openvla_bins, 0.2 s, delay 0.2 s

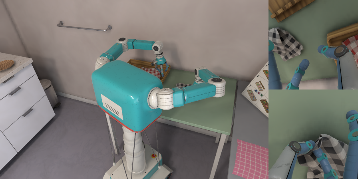R 484 39 1571, 9 78 62, -74 -37 56, 0, tips 0 -4 122, 76 0 122, 0 6 121, -75 0 122. L 228 -151 1645, 25 80 54, -96 16 21, 26, tips 0 20 123, 95 0 109, 0 -20 123, -90 0 114. Base. Camera 1095, -9 -78 -62

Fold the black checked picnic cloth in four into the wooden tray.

128 127 130 128 128 128 0 128 128 128 128 128 128 128 128 128 128 128 128 129 128 127 128 129 129 53 128 128 128 128 128 128 128 128 128 128 128 128 128 128 128
